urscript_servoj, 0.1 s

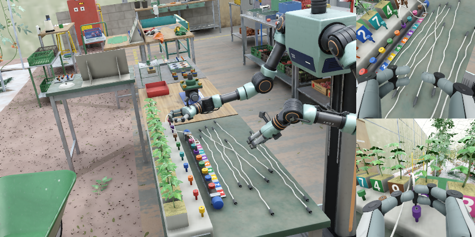R joints 18 8 62 109 -27 -15, 722 -220 127, 92 38 -6, 38 -92 2, 2, tips 0 -11 129, 12 6 130, -12 9 130. L joints -17 36 129 53 -66 47, 427 210 139, 46 -49 -74, -85 -49 -20, 20, tips 0 19 129, 12 -18 131, -12 -18 130. Torso joints 813. Base. Camera 853 1436 843, -9 -91 -40, -98 15 -12
servoj([0.3219, 0.1461, 1.0852, 1.8996, -0.4684, -0.2632]) # right
rq_move(251) # right
set_thumb([0.000, -0.011, 0.129]) # right
set_index([0.012, 0.006, 0.130]) # right
set_middle([-0.012, 0.009, 0.130]) # right
servoj([-0.2941, 0.6307, 2.2451, 0.9330, -1.1593, 0.8145]) # left
rq_move(215) # left
set_thumb([0.000, 0.019, 0.129]) # left
set_index([0.012, -0.018, 0.131]) # left
set_middle([-0.012, -0.018, 0.130]) # left
set_torso([0.813])
set_base([0.000, 0.000, 0.0000])

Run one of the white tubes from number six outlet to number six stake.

servoj([0.3215, 0.1467, 1.0860, 1.8971, -0.4677, -0.2602]) # right
rq_move(255) # right
set_thumb([0.000, 0.010, 0.111]) # right
set_index([0.012, -0.013, 0.117]) # right
set_middle([-0.012, -0.009, 0.118]) # right
servoj([-0.2929, 0.6296, 2.2434, 0.9347, -1.1591, 0.8130]) # left
rq_move(216) # left
set_thumb([0.000, 0.019, 0.130]) # left
set_index([0.012, -0.018, 0.130]) # left
set_base([0.000, 0.000, -0.0002])
